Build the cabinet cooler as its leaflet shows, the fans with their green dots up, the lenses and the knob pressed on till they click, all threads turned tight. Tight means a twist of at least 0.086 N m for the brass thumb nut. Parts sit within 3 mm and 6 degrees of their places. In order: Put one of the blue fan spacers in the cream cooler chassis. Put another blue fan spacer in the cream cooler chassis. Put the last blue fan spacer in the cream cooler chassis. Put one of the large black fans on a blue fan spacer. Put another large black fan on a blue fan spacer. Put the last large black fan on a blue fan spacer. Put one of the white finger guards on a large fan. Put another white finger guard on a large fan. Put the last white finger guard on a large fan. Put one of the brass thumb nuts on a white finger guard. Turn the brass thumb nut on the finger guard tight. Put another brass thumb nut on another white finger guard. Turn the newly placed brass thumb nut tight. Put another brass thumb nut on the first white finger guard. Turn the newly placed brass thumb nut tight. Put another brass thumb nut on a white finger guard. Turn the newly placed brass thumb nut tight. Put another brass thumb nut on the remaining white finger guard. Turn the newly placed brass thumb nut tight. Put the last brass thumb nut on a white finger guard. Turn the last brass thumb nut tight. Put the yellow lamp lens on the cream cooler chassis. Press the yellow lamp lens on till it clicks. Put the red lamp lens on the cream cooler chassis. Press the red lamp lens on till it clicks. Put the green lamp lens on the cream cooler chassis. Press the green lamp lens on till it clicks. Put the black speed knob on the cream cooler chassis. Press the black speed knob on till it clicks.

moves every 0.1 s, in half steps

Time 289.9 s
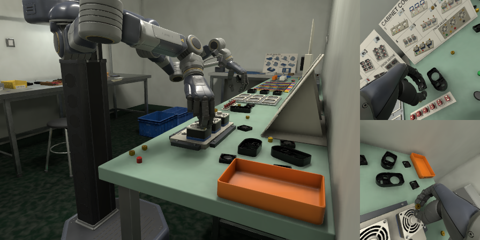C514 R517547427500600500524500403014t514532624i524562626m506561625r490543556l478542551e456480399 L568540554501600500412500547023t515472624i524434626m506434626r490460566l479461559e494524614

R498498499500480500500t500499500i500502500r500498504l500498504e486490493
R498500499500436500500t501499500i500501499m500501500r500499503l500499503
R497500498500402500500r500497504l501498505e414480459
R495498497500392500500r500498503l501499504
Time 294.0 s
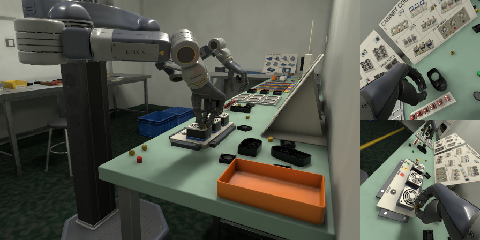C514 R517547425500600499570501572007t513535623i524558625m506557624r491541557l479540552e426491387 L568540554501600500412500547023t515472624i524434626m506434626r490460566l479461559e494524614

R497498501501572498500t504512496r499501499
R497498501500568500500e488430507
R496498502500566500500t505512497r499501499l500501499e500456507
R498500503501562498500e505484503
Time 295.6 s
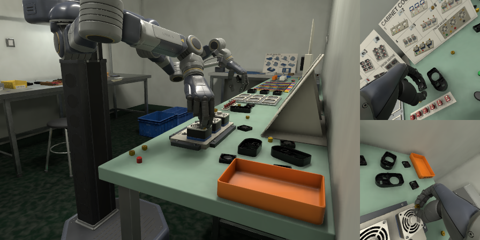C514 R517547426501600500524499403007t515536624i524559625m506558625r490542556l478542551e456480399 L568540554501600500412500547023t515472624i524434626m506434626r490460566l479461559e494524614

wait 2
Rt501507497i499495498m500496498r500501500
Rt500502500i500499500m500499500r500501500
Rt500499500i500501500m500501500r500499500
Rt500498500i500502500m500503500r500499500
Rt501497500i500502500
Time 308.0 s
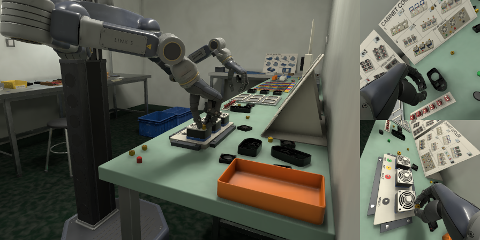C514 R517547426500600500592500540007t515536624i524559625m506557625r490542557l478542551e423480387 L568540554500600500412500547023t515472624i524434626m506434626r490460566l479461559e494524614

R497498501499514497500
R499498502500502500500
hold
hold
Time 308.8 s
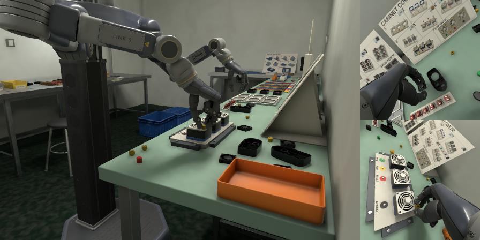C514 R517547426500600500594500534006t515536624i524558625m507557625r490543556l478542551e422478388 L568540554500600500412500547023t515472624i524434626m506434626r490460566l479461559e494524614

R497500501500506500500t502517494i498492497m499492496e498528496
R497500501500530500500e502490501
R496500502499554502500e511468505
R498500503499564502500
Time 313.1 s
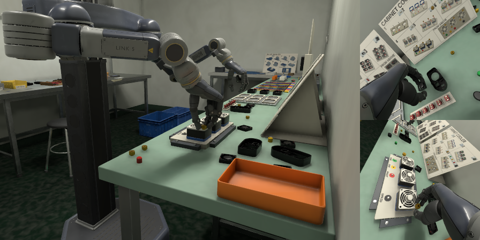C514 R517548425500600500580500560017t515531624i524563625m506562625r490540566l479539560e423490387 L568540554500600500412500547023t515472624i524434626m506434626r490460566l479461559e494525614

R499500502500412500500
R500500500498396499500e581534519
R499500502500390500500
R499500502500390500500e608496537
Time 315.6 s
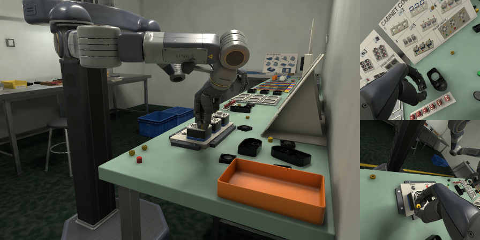C514 R517548425500600499477501597006t515536624i524558625m506557625r490540561l479540555e452495396 L568540554500600500412500547023t515472624i524434626m506434626r490460566l479461559e494525614

R496498499500610500500l500500498e396506454
R496500499500610500500t501519492i498492497r500501497l500500498
R496500499501610498500e403482473
R496498502502602497500t501518493m499491496r500501498l500501498e420458482 Le501498498
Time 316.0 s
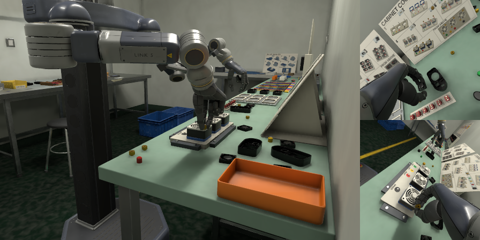C514 R517548426499600499557501582006t515537624i524558625m507558625r490541558l479540553e430493388 L568540554500600500412500547023t515472624i524434626m506434626r490460566l479461559e494524614

R497498501501586498500e450436492
R497498501500572500500e474418502
R497498501498560499500r499501499l500501499e488430507
R497498501499536497500
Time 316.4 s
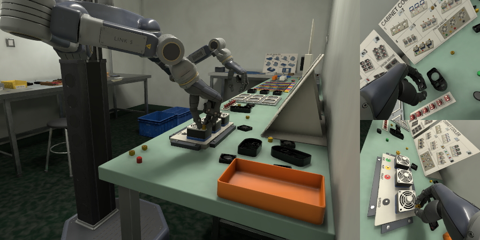C514 R517548426500600500592500539006t515537624i523558625m506558625r490541557l478541551e423478388 L568540554500600500412500547023t515472624i524434626m506434626r490460566l479461559e494524614

R498498499t501515495i499493498m500492496r500502499
hold
hold
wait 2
Rt501514495i498494498m499493497
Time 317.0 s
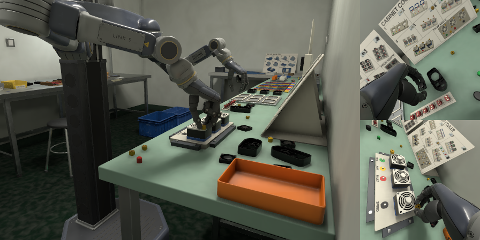C514 R517548426500600500594500534006t515536624i524558625m506558625r490543556l478542551e422477388 L568540554500600500412500547023t515472624i524434626m506434626r490460566l479461559e494524614

R498498499t501513495
Ri498495498
Rt500510496i499496498m500495497
Rt500512496i499494498m500494497
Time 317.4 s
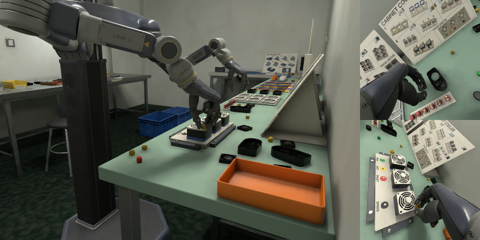C514 R517548426500600500594500534007t515536624i523558625m505558625r490543556l478542551e422477388 L568540554500600500412500547023t515472624i524434626m506434626r490460566l479461559e494524614

Rt501517494i499492497m500492496
R498498499499516502500t501519493i498490497m500491496e500494500
R498498499499542502500t501520492i498490496m500490495e506492502
R497498501500558500500t500516494i498492497m500491496e507502500
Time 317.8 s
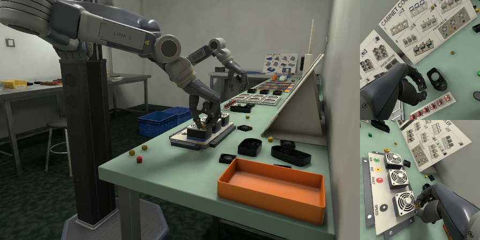C514 R517548426499600500598501520006t515537624i523558625m506558624r490543556l478542551e423476388 L568540554500600500412500547023t515472624i524434626m506434626r490460566l479461559e494524614

R497498501500564500500t500513496i499493498m500493497e512528496
R497498501500576500500e528564495
R499498502500586500500t501513496i499494498e550564500
R500498500499564497500t502514495
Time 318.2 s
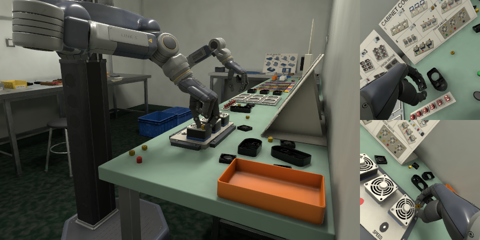C514 R517548426500600501593501464007t514536624i524557625m506558625r490543556l478542551e429487388 L568540554500600500412500547023t515472624i524434626m506434626r490460566l479461559e494524614

R498498499498528499500t502513496
hold
Rt502512496i499496498m500493497
Rt502513495i499495498
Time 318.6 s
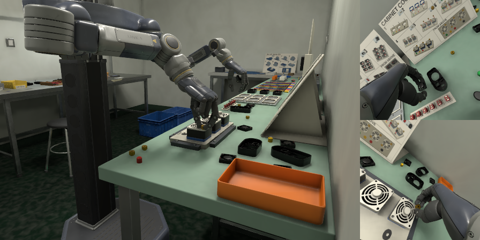C514 R517548426500600500588500453007t514536624i524557625m506558625r490543556l478542551e432487388 L568540554500600500412500547023t515472624i524434626m506434626r490460566l479461559e494524614

Rt502515495i498494498m500492497
R498498499500510500500t503516494i498493498m499491496
R498498499500552500500t502514495i498494498m499492496
R498498499500592500500t503516494i498493497m499491496e592508531
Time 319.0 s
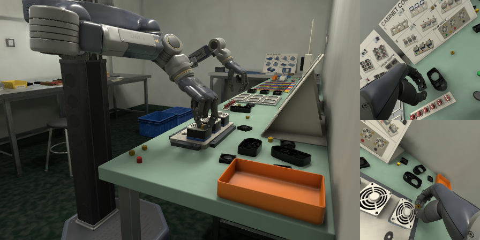C514 R517548426500600500579500439007t515536624i524558625m506558625r490543556l478542551e437488390 L568540554500600500412500547023t515472624i524434626m506434626r490460566l479461559e494524614

R500498500500606500500t502514495m500493496
R497498501500598500500t502511496i499495498m500494497e594502550
R496498499499558502500t503514496m500493497
R494498501499520502500
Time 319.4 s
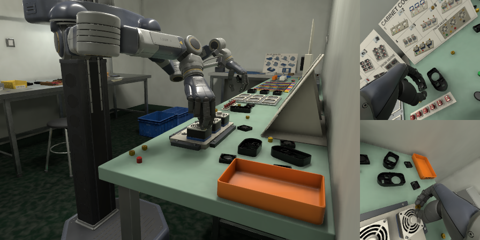C514 R517548426500600500526500403008t513535624i523557624m507559625r490543556l478542551e454489398 L569540554500600500412500547023t515472624i524434626m506434626r490460566l479461559e494524614

Rt504515495m499491496
R496498499i499494498m499490496
Rt502511496i499495498m499493497
Rt500503499i499498499m500499499
Rt499499500i500501500m501502500
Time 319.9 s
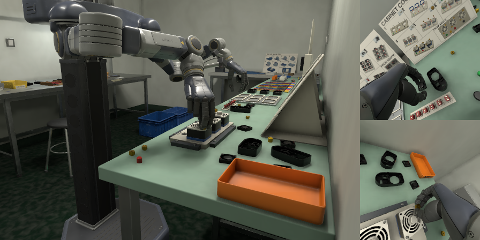C514 R517548426500600500524500403008t514536624i524558625m506558625r490543556l478542551e455489398 L568540554500600500412500547023t515472624i524434626m506434626r490460566l479461559e494524614

Rt500498500i500502500m501504500
Rt500497500i500503500m501504500
Rm500503500
Rm500501500
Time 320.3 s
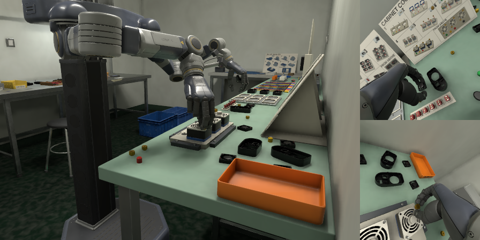C514 R517547426500600500524500403014t513532624i524561625m507563625r490543556l478542551e455489398 L568540554500600500412500547023t515472624i524434626m506434626r490460566l479461559e494524614

Rt501499500r500499502l500499501
R498500499500488500500t501499500r500498506l501498505
R498500499501448498500r500499505l500498504e455484474
R497500498501410498500t501499500i500501500r500499503l500500505
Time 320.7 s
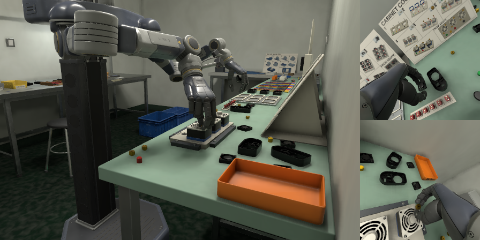C514 R517548426500600500541500409016t514531624i524562625m507563625r490541560l479540554e451487396 L568540554500600500412500547023t515472624i524434626m506434626r490460566l479461559e494524614

R494498498500394500500m499500500r500500502l500499504e396488454
R494498498498394499500l501499504
R497498498499402497500r500500502e408498476
R497500501501412498500r500500502e425484486
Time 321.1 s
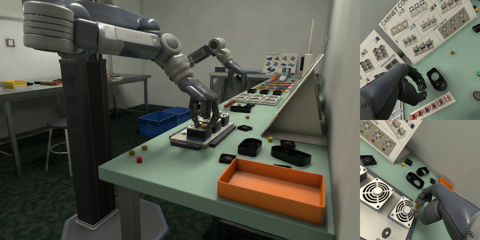C514 R517548426499600499593500463017t515531624i524563625m506563625r490541563l479539559e430486388 L568540554500600500412500547023t515472624i524434626m506434626r490460566l479461559e494524614

R498498499503420499500
R498498499501426498500r500500502
R499498497501430498500
R499498497501432498500
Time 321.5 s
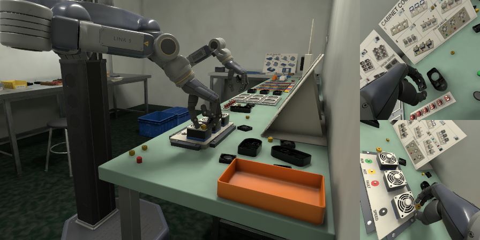C514 R517548426499600499598501520017t515531624i524563625m506563625r491541565l479539559e421486387 L568540554500600500412500547023t515472624i524434626m506434626r490460566l479461559e494524614

R500496500501428498500r500499501e504570501
R500498500500426500500e522596507
R498500499500418500500e545588516
R497502501500404500500
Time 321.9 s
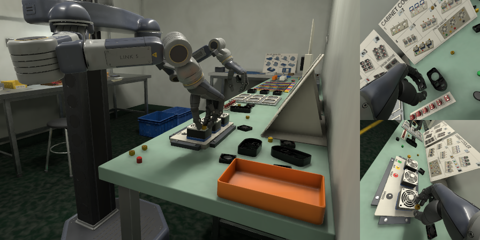C514 R517547425500600500572500570017t515531624i524563625m506563625r491540566l479539559e426504388 L568540554500600500412500547023t515472624i524434626m506434626r490460566l479461559e494524614

R499500502500412500500
R499498502500450500500
hold
hold
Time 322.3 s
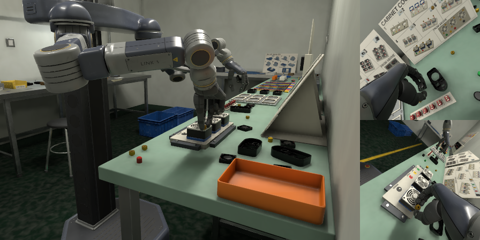C514 R517547426500600500537500593017t515531624i524563625m506563625r491540566l479539559e435506391 L568540554500600500412500547023t515472624i524434626m506434626r490460566l479461559e494524614

hold
hold
R501500498t500503500i500497500m500496500
Rt500504500
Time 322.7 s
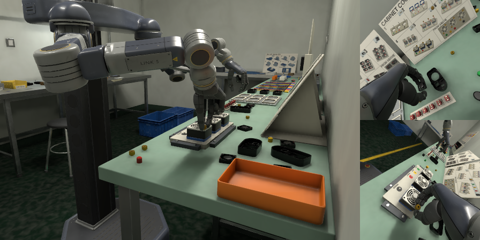C514 R517547425500600500538500593016t515531624i524562625m506562625r491540566l479539559e435506391 L568540554500600500412500547023t515472624i524434626m506434626r490460566l479461559e494524614

Ri500497500m500496500
Rt500504500i500496500m500496500
R497500501t500499500
Rt501507498i499498499m500497498
Rt502516495i498495498m500494497r500500497l500501498
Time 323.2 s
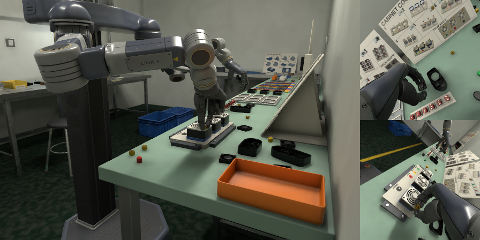C514 R517547426500600500538500593009t515534624i524559625m506558625r491540566l479539559e435506391 L568540554500600500412500547023t515472624i524434626m506434626r490460566l479461559e494524614

Rt503523491i498492496m500492495l501500497
R497498501500508500500
R497498501498546499500t502521492i498490497m499490496r500500497l501500498e459498489
R496498502498586499500i498490497l500500498e432490483
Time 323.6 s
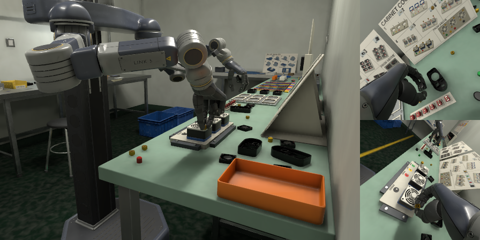C514 R517548425499600499559501581006t514537623i524559625m506557624r491540562l479539556e431506390 L568540554500600500412500547023t515472624i524434626m506434626r490460566l479461559e494524614

R496498502501594498500r499500497l500500498
R497498501501586498500t504516494i499492497m500492496r499500497l500500498e456474490
R499498502501570498500t506515495l500501498
R499498502501536498500t507511497i499496499m500493497r500501497l500501498
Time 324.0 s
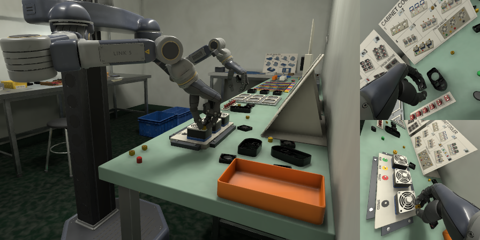C514 R517548426500600500592500538005t511537623i524556624m506558625r490540559l479539554e421501387 L568540554500600500412500547023t515472624i524434626m506434626r490460566l479461559e494524614

Rm500493497l500501498
R498498499500502500500t508513496m500492497
Rt508515495i498495498m500491496r500501499l500501499e503492499
R497498501
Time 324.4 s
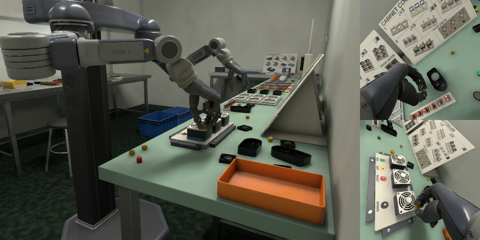C514 R517547426501600500594500534006t512537624i524557625m506558625r490541557l478541551e420500387 L568540554500600500412500547023t515472624i524434626m506434626r490460566l479461559e494524614

Rt508515495r500502499l500501499
R497498501500512500500t508514495i499495498
R497500501502544501500e503512502
R497500501501568503500e516546508
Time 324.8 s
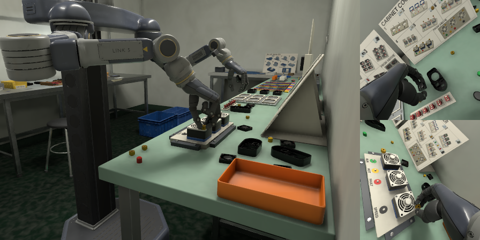C514 R517548426500600500599500513005t513537624i524557625m506558625r490542556l478542551e420500387 L568540554500600500412500547023t515472624i524434626m506434626r490460566l479461559e494524614

R499500502500584500500e534582521
R499500502498600499500t508514495r499501500e561574527
R497498501498584499500
R498498499498542499500t509515495m500490495
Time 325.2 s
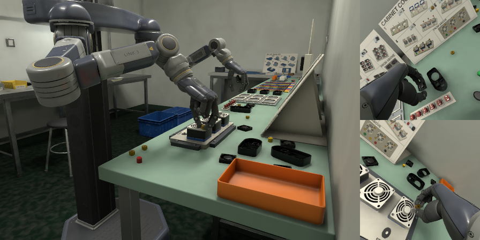C514 R517547426501600500589499455006t512537624i524556624m506559625r490543556l478542551e430513391 L568540554500600500412500547023t515472624i524434626m506434626r490460566l479461559e494524614

R498498499
hold
hold
R498500499502546501500
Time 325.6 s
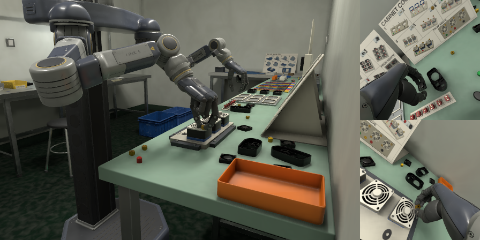C514 R517547426501600500588499453006t513537624i524556624m507559625r489543556l478542551e431513392 L568540554500600500412500547023t515472624i524434626m506434626r490460566l479461559e494524614

R498500499502594501500t510516494i498495498m499489495
R499500502499610502500e608486540
R497500501499602502500e597454535
R496498499499564502500e557460519
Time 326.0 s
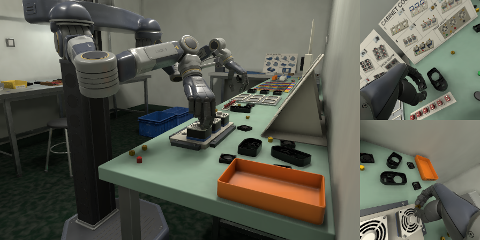C514 R517548426500600500529500404006t517536624i524557624m507559625r489543556l478542551e451510399 L569540554500600500412500547023t515472624i524434626m506434626r490460566l479461559e494524614

hold
R496498499500504500500t504514495i499496498
Rt504516494i499495498
Rt504518493i498493498m498488494
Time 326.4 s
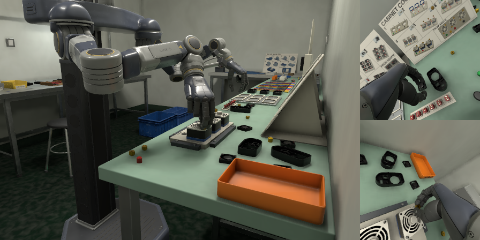C514 R517547426500600500524500403006t517536624i524557624m507559625r489543556l478542551e454508400 L568540554500600500412500547023t515472624i524434626m506434626r490460566l479461559e494524614

Rt503514495i499495498m499490495
Rt501505499i499498500m500497499
Rt501499500i500501499m501501500
Rt501498500i500502500m501503500
Rt501497500i500503500m500503500
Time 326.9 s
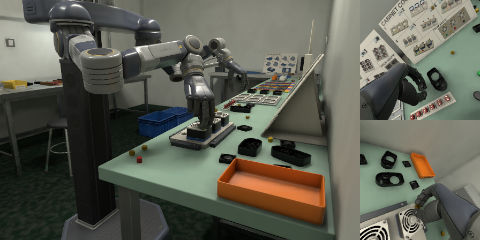C514 R517547426500600500524500403011t517534624i524559625m507561625r489543556l478542551e454508400 L568540554500600500412500547023t515472624i524434626m506434626r490460566l479461559e494524614

Ri500502500m500502500
hold
hold
R498500499500492500500e495492494
R498500499500454500500e461468469
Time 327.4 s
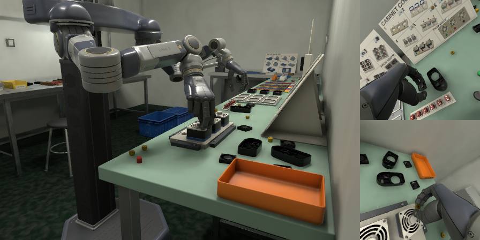C514 R517548426500600500531500405014t517533624i524561624m507562625r489543556l478542551e454507399 L568540554500600500412500547023t515472624i524434626m506434626r490460566l479461559e494524614

R497500498500414500500m500501500r500499502l500499501e421460449
R494498498501394498500t499499500r500498503l500499504e394494453
R494498498501390498500t498499500i500501501r500499503l500499503
R497498498501398498500t498498500i500502501r500498506l501499506
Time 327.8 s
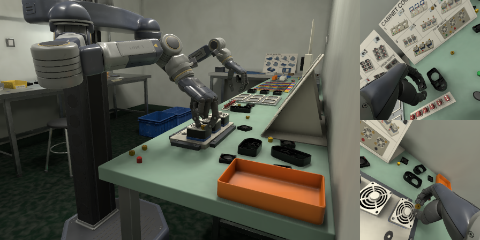C514 R517548426499600500589501454015t516532624i524562625m507563625r490542559l478540554e434504390 L568540554500600500412500547023t515472624i524434626m506434626r490460566l479461559e494524614

R498498499501406498500t499499500l501499504e424496484
R500496500501432498500r500499505l501499504
R498496499499470497500
R500498500501492498500r500500502
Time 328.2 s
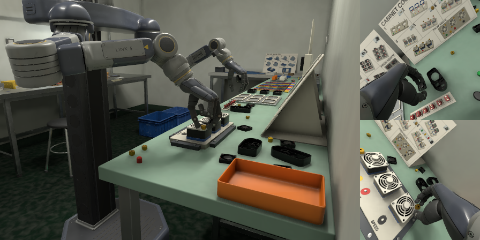C514 R517547426500600499600500492016t516531624i524562625m507563625r490540565l478539558e423503388 L568540554500600500412500547023t515472624i524434626m506434626r490460566l479461559e494524614

Rt499500500i500499500m500499500l500500501
Rt499504500i500495500m500495500
hold
Rt500504500i500495500m500494500
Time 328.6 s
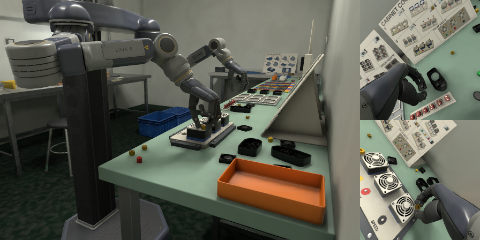C514 R517547426500600500600500493011t515533624i524559626m507560626r490540566l478539559e423504388 L568540554500600500412500547023t515472624i524434626m506434626r490460566l479461559e494524614

Rt501503499i499498499m499498499
Rt501512496i498495498m499494497r500500498l501500498
Rt502520493i498491496m499491495r500500497
R497500501500526500500t502521492l501501497e512514503
R497498501500564500500i498490496m500491495r500500497
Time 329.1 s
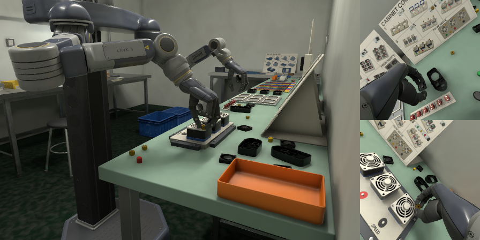C514 R517548426500600500598500478006t515536623i524557625m506558625r490540563l479540557e424505388 L568540554500600500412500547023t515472624i524434626m506434626r490460566l479461559e494524614

R499498502500590500500t501520492i498489496m500490495r500500497l501501498
R500498500498602499500l500500498
R500498500498590499500t505519493r500500497l500500498e590498527
R498498499497550501500i498493497l500500498
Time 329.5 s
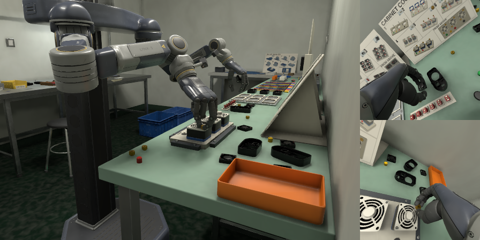C514 R517548426501600500563500423004t509537623i524553624m507559625r490540560l479540554e441506393 L568540554500600500412500547023t515472624i524434626m506434626r490460566l479461559e494524614

R496496499499516502500t510517494i498496498m498488495r500501497l500501498
hold
Rt511515495i498496499m498488495r500501498l500501498
Rt507509497i499497499m500493497r500500499l500500499
Rt501502500i500499500m501499500r500500501l500500501
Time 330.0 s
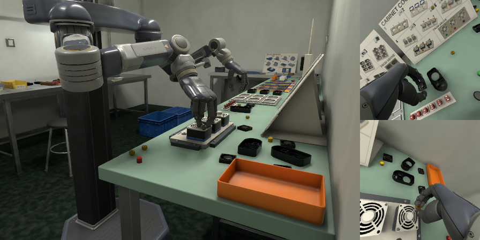C514 R517548426500600500561500421005t510537623i524555625m505559625r490541557l478541552e444506394 L568540554500600500412500547023t515472624i524434626m506434626r490460566l479461559e494524614

R497498498t499499500i500500499m501502500
Rt500497500i500502500m501502500r500500501
Rt500497500i500504500m500503500
Ri500503500m500502500
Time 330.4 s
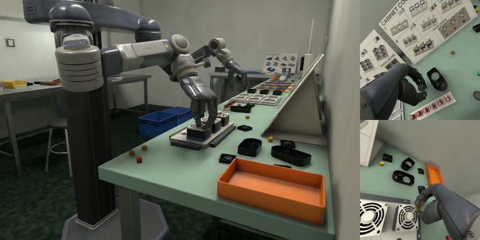C514 R517547426500600500561500421010t509534623i525557625m507562626r490541558l478541553e444506394 L568540554500600500412500547023t515472624i524434626m506434626r490460566l479461559e494524614

hold
hold
R497500501500482500500
R497500501500438500500
